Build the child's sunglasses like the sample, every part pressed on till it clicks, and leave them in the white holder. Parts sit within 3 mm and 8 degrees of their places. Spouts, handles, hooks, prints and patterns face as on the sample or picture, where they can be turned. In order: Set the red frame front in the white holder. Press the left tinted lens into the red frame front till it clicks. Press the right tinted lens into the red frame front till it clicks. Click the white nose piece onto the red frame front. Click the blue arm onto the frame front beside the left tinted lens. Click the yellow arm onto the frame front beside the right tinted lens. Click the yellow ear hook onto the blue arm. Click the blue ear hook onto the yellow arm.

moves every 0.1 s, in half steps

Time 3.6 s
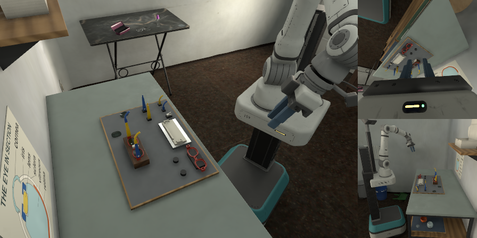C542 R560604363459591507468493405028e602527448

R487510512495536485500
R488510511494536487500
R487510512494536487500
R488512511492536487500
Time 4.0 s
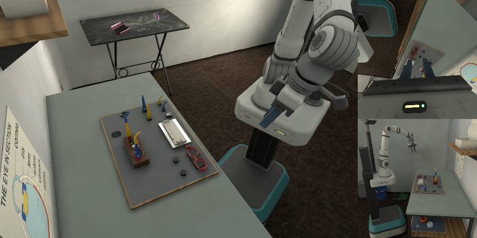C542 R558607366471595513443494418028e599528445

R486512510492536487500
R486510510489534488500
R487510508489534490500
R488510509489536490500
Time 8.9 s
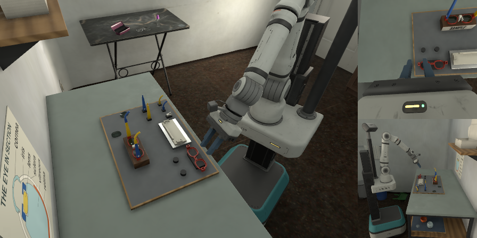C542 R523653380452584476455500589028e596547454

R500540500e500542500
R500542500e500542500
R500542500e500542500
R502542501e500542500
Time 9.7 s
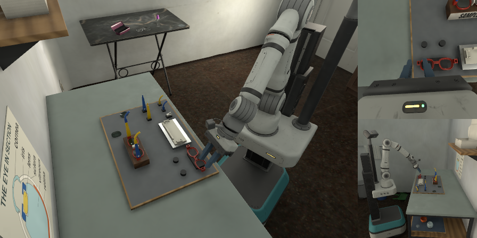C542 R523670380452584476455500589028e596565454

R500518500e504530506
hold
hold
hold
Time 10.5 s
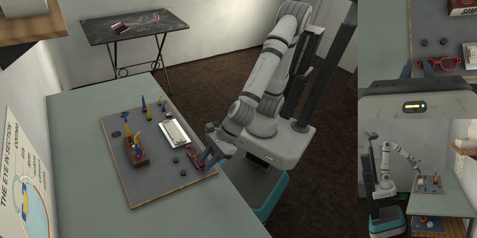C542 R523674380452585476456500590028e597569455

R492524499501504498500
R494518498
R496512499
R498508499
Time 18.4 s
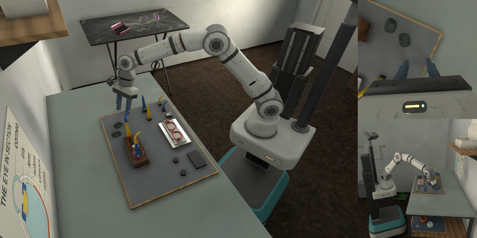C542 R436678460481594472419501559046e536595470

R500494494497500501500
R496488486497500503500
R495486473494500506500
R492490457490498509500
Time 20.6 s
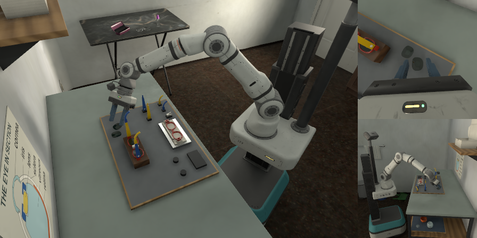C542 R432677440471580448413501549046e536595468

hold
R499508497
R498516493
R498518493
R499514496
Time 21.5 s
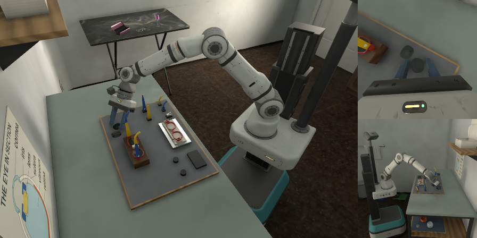C542 R432682438471580448413501549046e534597467

R500500500500500500484
hold
hold
hold
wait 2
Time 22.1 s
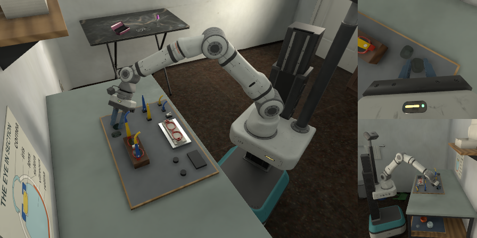C542 R432682438471580448413501549033e534597467

R501488503
R504474508
R511458512
R521446512
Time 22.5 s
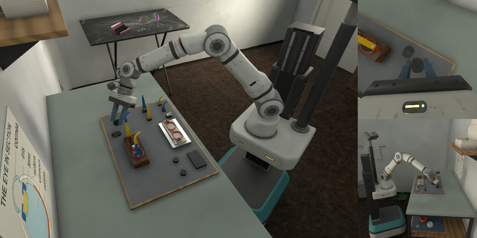C542 R433675440471580448413501549033e537595468

R542434506
R561432500
R578444489500502500500
R586460479500508500500
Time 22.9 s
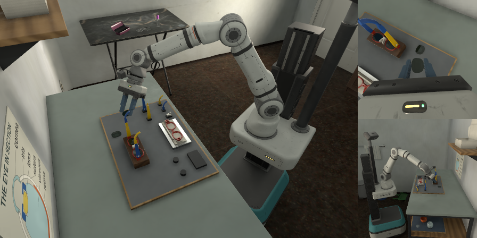C542 R447663439470580448414500551033e550585468

R574478477500520500500
R553490481498532499500
R537498485499538497500
R534500489501538498500
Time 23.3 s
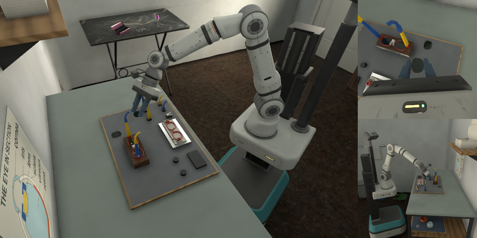C542 R458661436459580456428501570033e566576465

R531500490500538500500
R529500491500538500500
R527502490500540500500
R526502492500540500500
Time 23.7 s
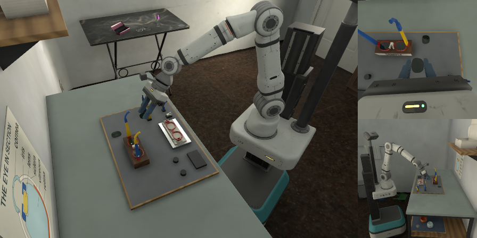C542 R464661434448580470451501587033e576572463

R526504492501538498500
R526504492501538498500
R524506492500540500500
R524504493498540499500
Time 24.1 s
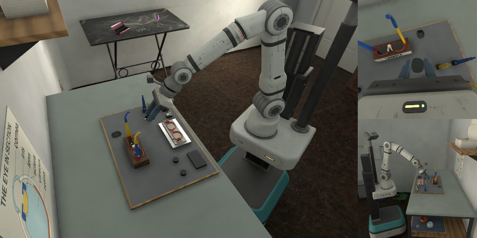C542 R470662432442580486477500597033e583571461

R524504493498538499500
R525504494500540500500
R525506494500540500500
R524506493500540500500
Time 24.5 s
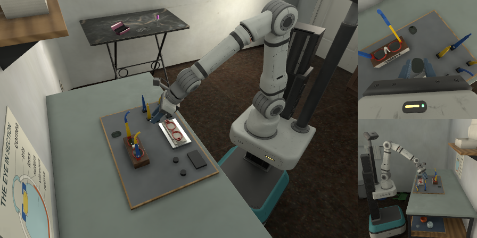C542 R475663431440580503505501600033e586570459

R523508495498540499500
R525508494498540499500
R527508495501540498500
R528508493501540498500
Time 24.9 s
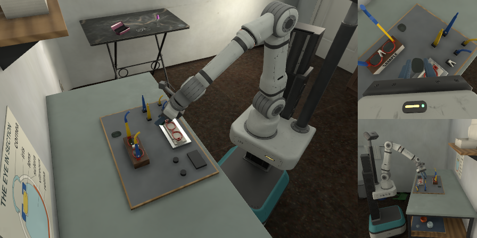C542 R481665430444581520534500594033e585570456

R529508491500540500500
R529510491500538500500
R531510492500538500500
R531512490498540499500
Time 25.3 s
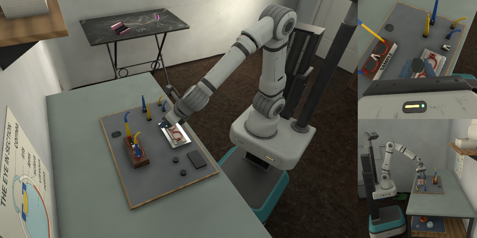C542 R487667428452580535559501580033e583571452

R534512489498540499500
R534516487501538498500
R537518485501538498500
R537520485501538498500
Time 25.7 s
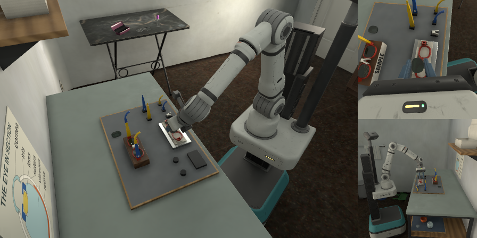C542 R495670425464581547580500560033e579573447

R532520488500530500500
R522518493500520500500
R512512496
hold
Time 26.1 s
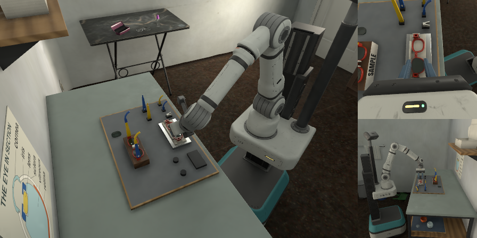C542 R499673424470580551587500550033e577575443

hold
hold
R499502502
R499504504502500501500
R499506502
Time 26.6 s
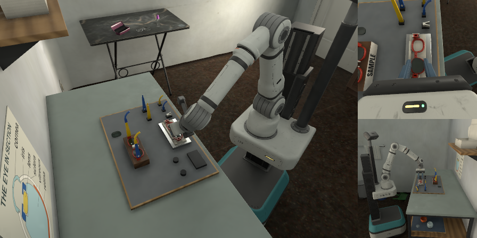C542 R499674424470580552587500550033e576575443

R500508500
R500506500
R500504500500500500510
R500502500500500500507
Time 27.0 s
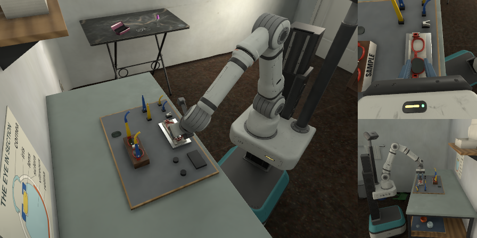C542 R499675424470580552587500550038e576575442

hold
hold
hold
R500496500
R500494500
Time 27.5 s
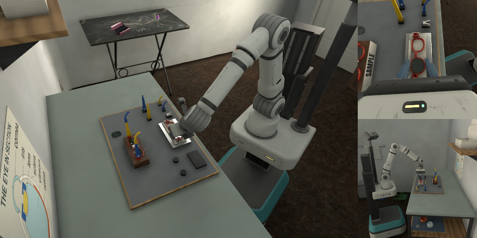C542 R499675424470580552587500550040e576575442

R500494500498500499500
R499498502498502499500
R499498502
hold
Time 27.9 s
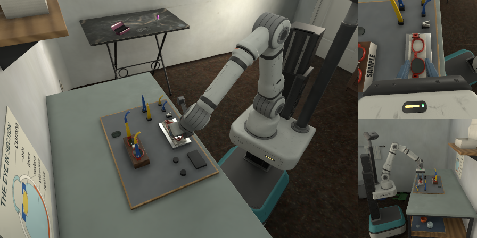C542 R499674424471581552587500549040e576575443

hold
R500500500500500500472
hold
hold
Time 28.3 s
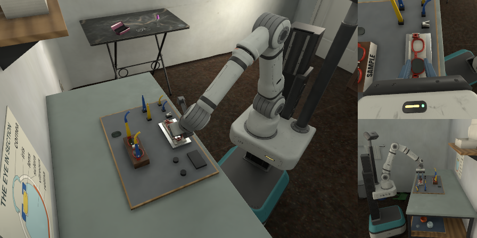C542 R499674424471581552587500549029e576575443

hold
hold
hold
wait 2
R500504500
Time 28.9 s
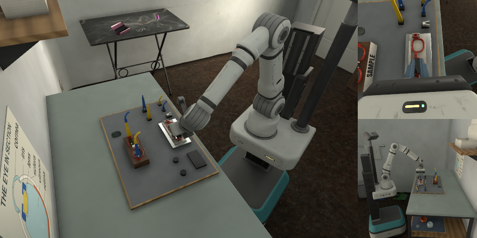C542 R499674424471581552587500549012e576575443

R502510501501498498500
R501516503
R499520504
R498526506
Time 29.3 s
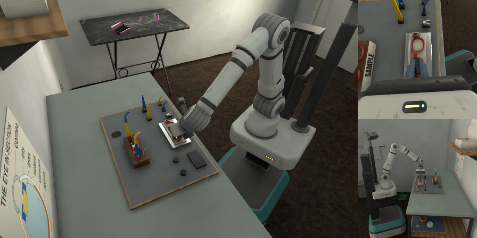C542 R499675424470580552587500550012e575575442

R498532506
R495532507
R495530507
R499520504
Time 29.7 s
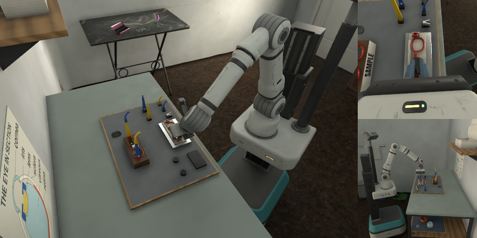C542 R499676424470580552587500550012e575576442

R499510502
R500498500
R500488500
R500486500
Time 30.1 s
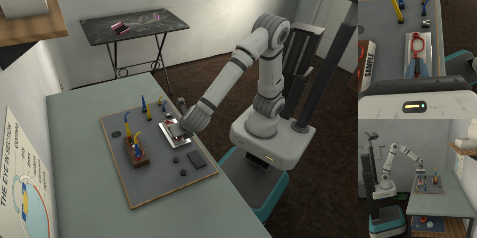C542 R499675424471580552587499550012e576575442

hold
hold
hold
R490494503500494500500
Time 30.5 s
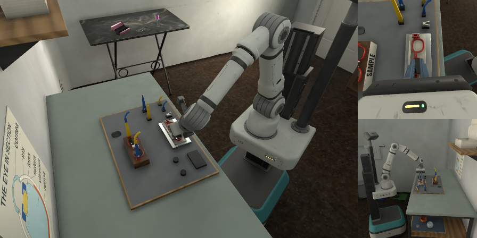C542 R499674424471581552586499550012e576575443

R477488505500488500500
R463482508499478502500
R454478511499468502540
R451478512500462500540
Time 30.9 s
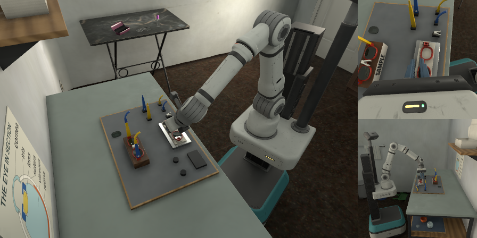C542 R490670426462581545576499565012e577574446

R452480511500460500540
R454482509500460500540
R457484508500462500534
R459486507499462502500
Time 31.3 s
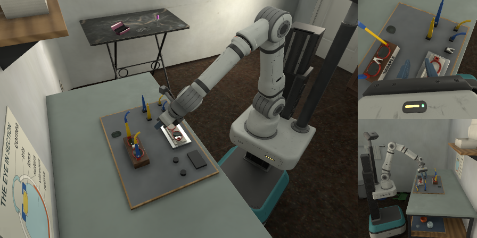C542 R481666428451581532554499584043e579573450

R459488507499462502500
R461488508499460502500
R462490506500460500500
R466490505500462500500
